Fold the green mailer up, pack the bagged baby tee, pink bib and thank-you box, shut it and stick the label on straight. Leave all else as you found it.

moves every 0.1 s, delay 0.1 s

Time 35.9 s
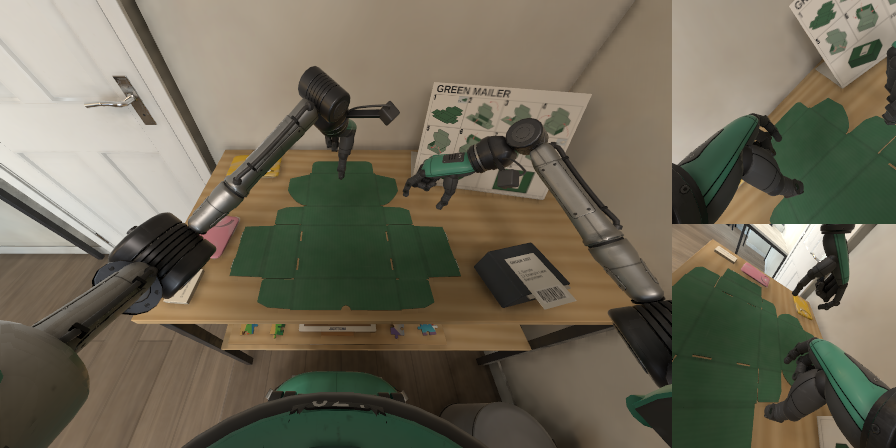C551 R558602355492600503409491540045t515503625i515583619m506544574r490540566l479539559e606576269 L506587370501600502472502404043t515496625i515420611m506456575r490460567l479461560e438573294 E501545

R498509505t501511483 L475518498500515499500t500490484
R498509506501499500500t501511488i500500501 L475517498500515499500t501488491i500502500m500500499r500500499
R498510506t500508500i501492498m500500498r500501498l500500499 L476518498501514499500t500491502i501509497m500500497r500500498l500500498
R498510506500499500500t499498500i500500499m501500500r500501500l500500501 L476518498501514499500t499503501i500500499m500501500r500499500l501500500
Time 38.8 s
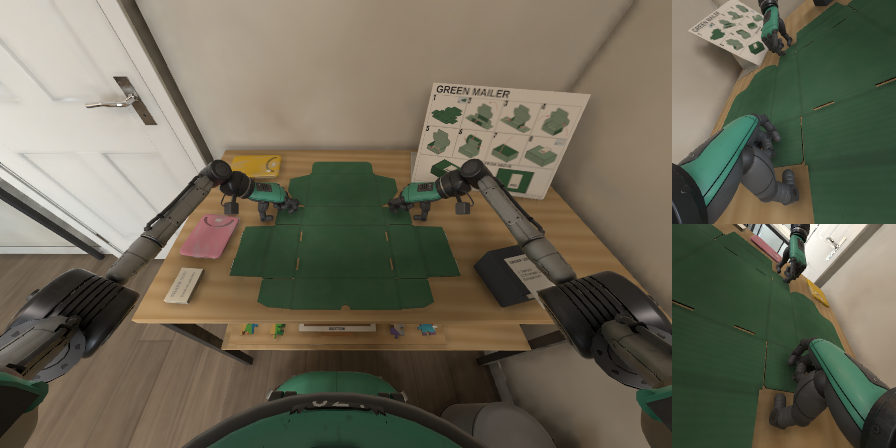C551 R557632367492600503406492534029t515517607i516578607m506544574r490540566l478539560e592580279 L462632367508600504407508465029t516483607i516422608m506456574r490460566l479461560e415581279 E501545

Rt501498501 L500505500
L500506500
hold
Rt502498500 Lt501502500
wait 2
R496504500 L505505500
R491504500 L509504500
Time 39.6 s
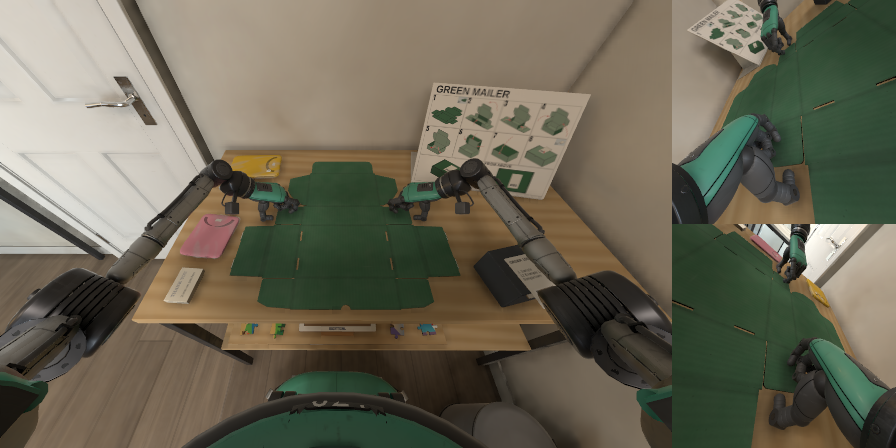C551 R557632367493600503406492534030t516516607i516578607m506544574r490540566l478539560e591580279 L462632367507600504407508465030t516484607i516422608m506456574r490460566l479461560e415581280 E501545

R488503500 L513504500
R490503500 L513503501
R495504503t502500500 L515503504
R501504507 L518504507
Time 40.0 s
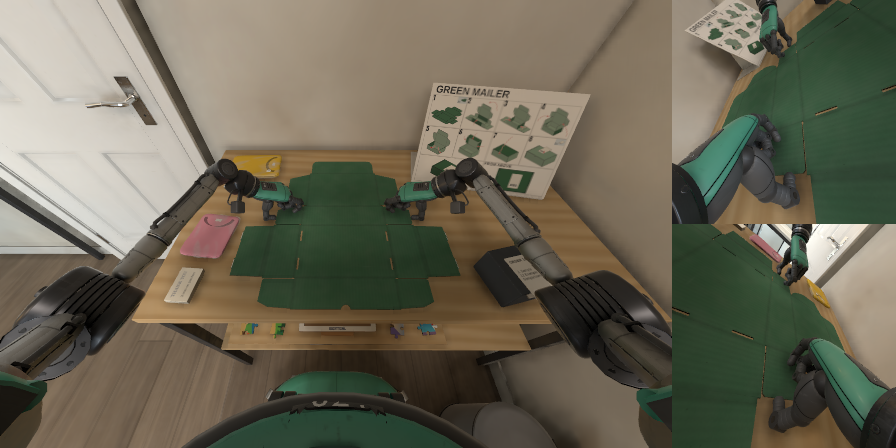C551 R555632368493600503406492534033t516513608i516578607m506544574r490540566l478539560e591580280 L465631368506600503406507465034t515489608i516422608m506456574r490460566l479461560e417581281 E501545

R505505510t502503499 L520505509t501496499
R506504510500500503500t502504499 L519504509500500497500t502494499
R503500506503500509500t501505499 L514500506502500491500t502493498
R500496502505500515500t501505498 L509496502505500484500t503492498
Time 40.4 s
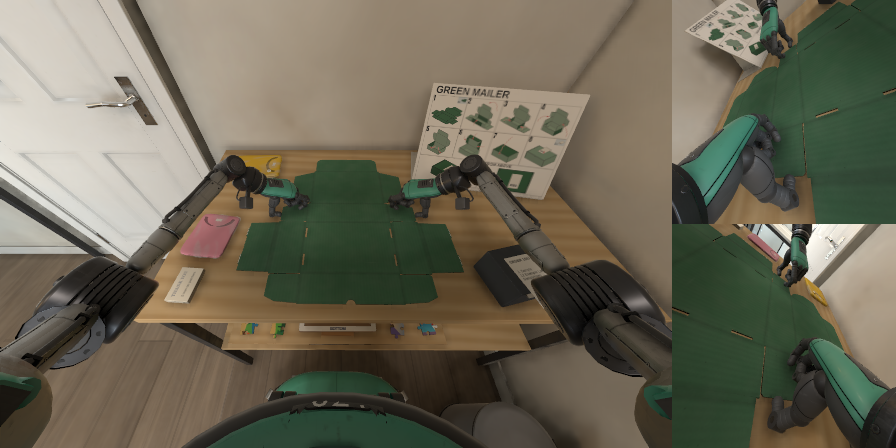C551 R559631370488599505407487533033t516513608i516578607m506544574r490540566l478539560e590579282 L469631371511599504407512466035t514489608i516422608m506456574r490460566l479461560e421581283 E501545

R498492500506501518500t501506498 L506493499507500481500t503491497
R496489500507501519500t502507497 L506489498507500481500
R494482499507500519500 L508482498506500481500t504491496
R490477498506500518500t503508496 L511477498506500482500
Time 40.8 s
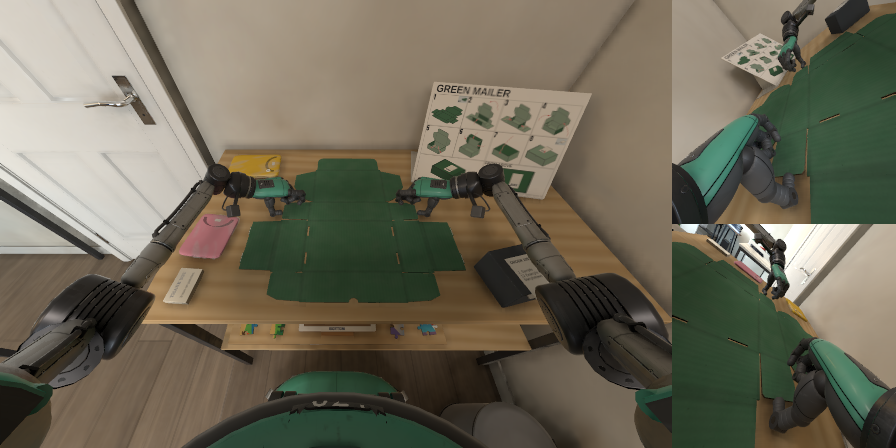C551 R559626370465592514413462531032t514513608i516578607m506544574r490540566l478539560e590581278 L469626370535593514413538468032t514486608i516422608m506456574r490460566l479461560e419585277 E501545

R483475499504500513500 L518475499504500487500t505491495
R477477500501500508500t504506497 L525477499502500492500e502502498
R472483501 L530482500e503501501
R471488501t504499500 L530488500t504502500
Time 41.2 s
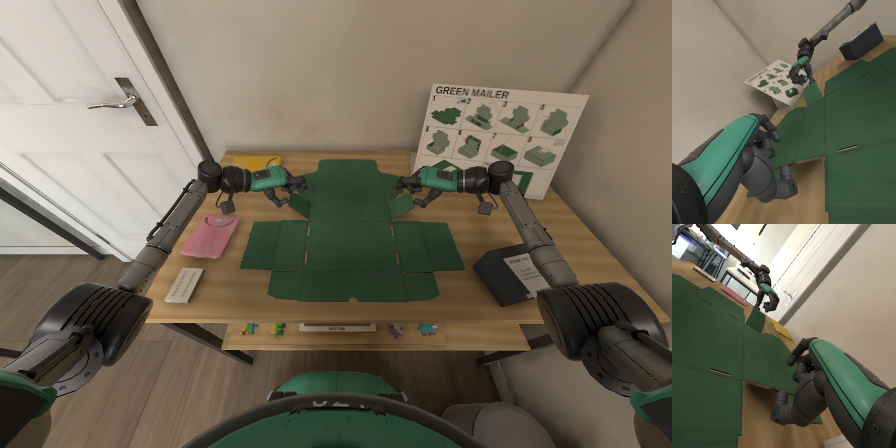C551 R552614371454587517418451530023t516523604i516578607m506544574r490540566l478539560e590583277 L476614371546587518418550470021t516475603i516422608m506456574r490460566l479461560e419585277 E501545

R469491500500501501500t503497501 L531492500499499499500
R468496500500503500500t502495502e497508494 L532496500499496500500t502505502
R469504501499509499500t501494502e497510490 L531504501499491501500t501507503
R471509502498514498500t500494502e496513486 L529507502499486502500t500507502
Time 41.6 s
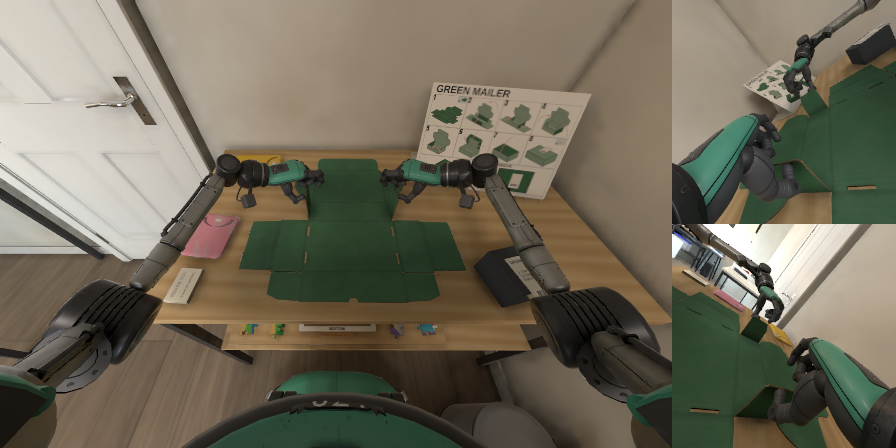C551 R540613371456588519420452535027t519519606i516578607m506544574r490540566l478539560e589586274 L489612371544588519420548464026t519480605i516422608m506456574r490460566l479461560e422587277 E501545

R474510502498517497500t499495501 L527511502499484504500t499506502
R477515502497518496500 L524515503498483504500t499505501
R479518504496518495500t499498500 L521518503497482505500t498503500
R480522504496517494500t499499500 L519521503496482506500
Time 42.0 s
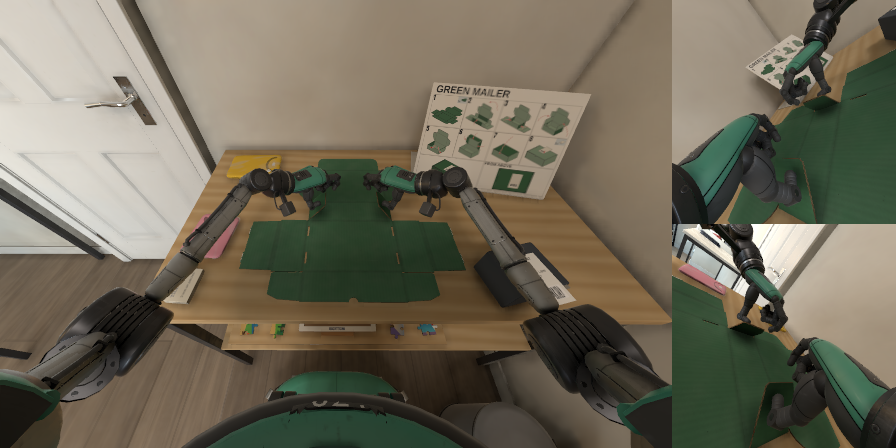C551 R530619373467591525428459556031t517515607i516578607m506544574r490540566l478539560e587590270 L499619373533591525428541444032t517486607i516422608m506456574r490460566l479461560e426590275 E501545

R484525503495516494500 L515525504495483506500
R489523503494514494500t499500500 L511523503495486506500t499500499
R500501501496504496500 L500501501497495505500
R512475499499494498500t499501499 L488476499499506502500t499500499
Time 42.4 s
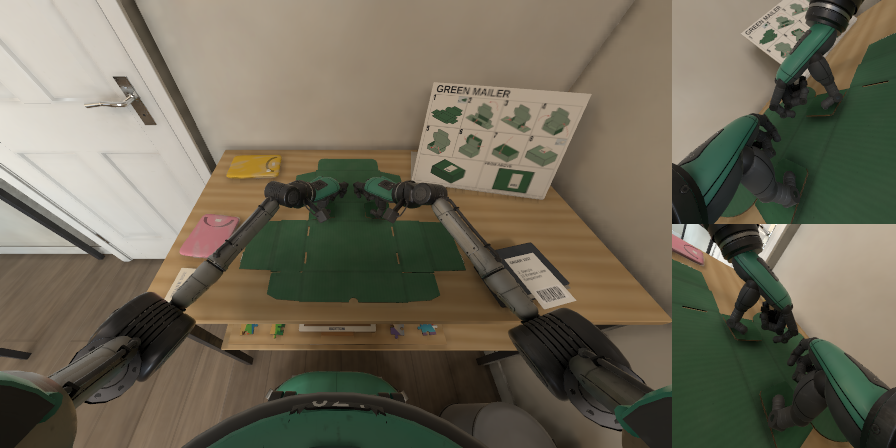C551 R526626373478595523436469570031t516515607i516578607m506544574r490540566l478539560e584592270 L503625373521595523436531430031t516485607i516422608m506456574r490460566l479461560e432592275 E501545

R523467498501488500500 L477468499500512500500t500500499
R528470497502485501500 L471470497501515499500t500499500
R531472497501484501500 L468472497500515499500
R530474497500486501500 L469473498500514499500
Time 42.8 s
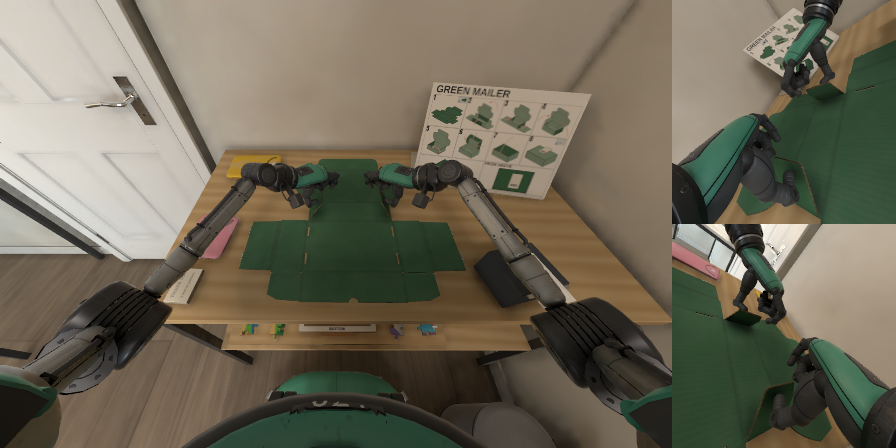C551 R537613372474595519424468556030t515516607i516578607m506544574r490540566l478539560e591586272 L492613372525595520424532444030t516484607i516422608m506456574r490460566l479461560e422586278 E501545

R520483499500491501500 L480483499500509499500
R508493500
L499498500
hold
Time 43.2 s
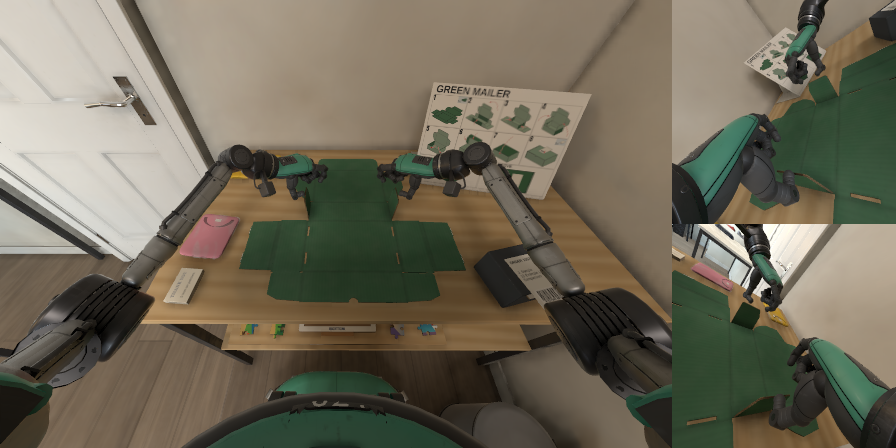C551 R542609372472595517420467550030t515516607i516578607m506544574r490540566l478539560e593583274 L487608372528594518420533450030t516484607i516422608m506456574r490460566l479461560e419584278 E501545

hold
hold
R512499482499498497500 L488499482498503503500
R525498465498495494500 L476499465497506506500
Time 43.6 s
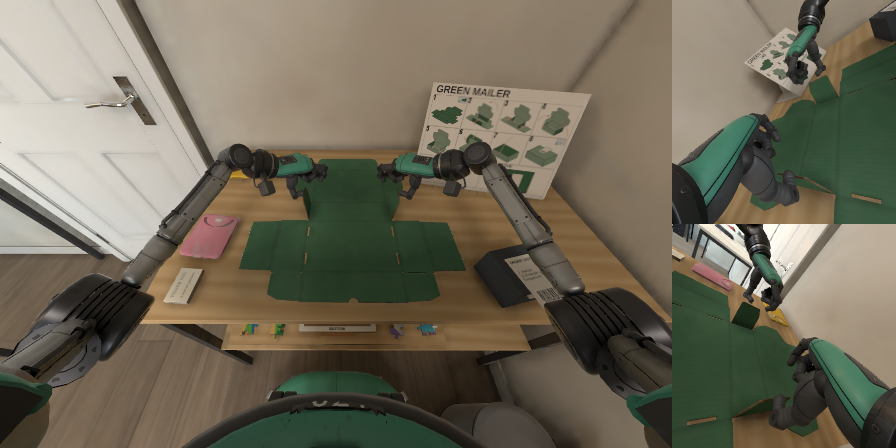C551 R544609369474595516419469549030t515516607i516578607m506544574r490540566l478539560e595583271 L485608369526595516419531451030t516484607i516422608m506456574r490460566l479461560e417584277 E501545

R530498457497494494500 L472499457496507506500
R527500456496495494500 L475500456496507506500
R523503455496495494500 L479503455496506506500
R518506454497495495500 L484507454497506506500
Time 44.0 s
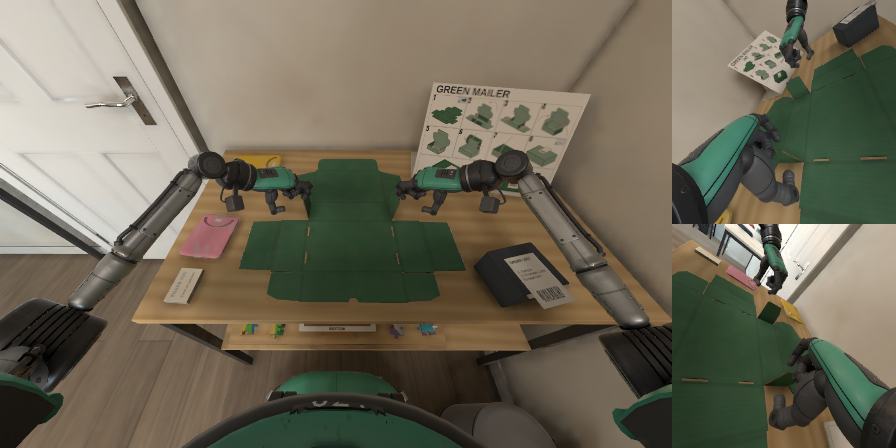C551 R556609350482598510413479544030t515516607i516578607m506544574r490540566l478539560e608581259 L474608351519598510412521457030t516484607i516422608m506456574r490460566l479461560e404583266 E501545

R513509452497495495500 L488509452497505505500
R510510450497495495500 L491510450497505504500
R508511449497496496500 L493511449497505504500
R507513451497496496500 L493513451497504504500
